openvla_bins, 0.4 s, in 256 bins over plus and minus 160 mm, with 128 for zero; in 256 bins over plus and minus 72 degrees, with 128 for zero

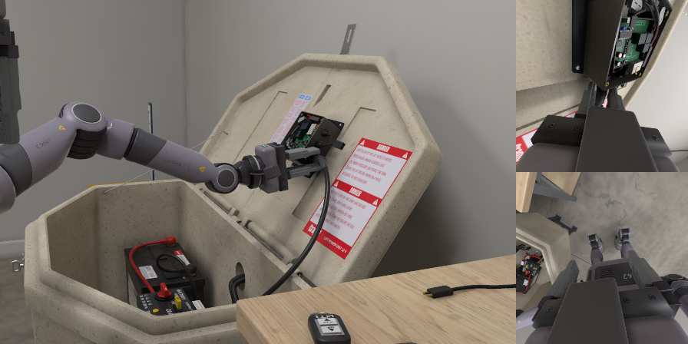R -245 -27 448, -1 97 22, -40 20 -90, 94. L 118 -27 1209, 92 -19 34, -10 -96 -27, 25. Camera 1211, 1 -97 -22

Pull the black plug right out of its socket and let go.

128 128 128 128 128 128 255 128 127 127 122 125 141 68
